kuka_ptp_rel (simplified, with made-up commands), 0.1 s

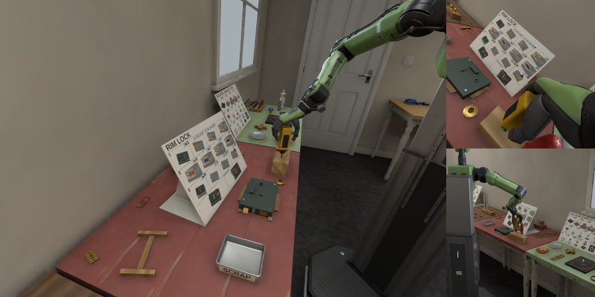R joints -49 66 120 -48 88, 292 -413 174, 0 0 -100, 88 -47 0, 60, tips 15 9 124, 21 84 125, 4 84 125, -13 84 121. Torso joints 866. Base. Camera 897 272 550, -36 -82 -45, -92 39 3

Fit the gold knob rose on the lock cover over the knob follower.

PTP_REL {A1 0.24, A2 -0.48, A3 -0.15, A4 0.05, A5 -0.53}
GRIP(59.5)
SET_torso({t1 9.8})
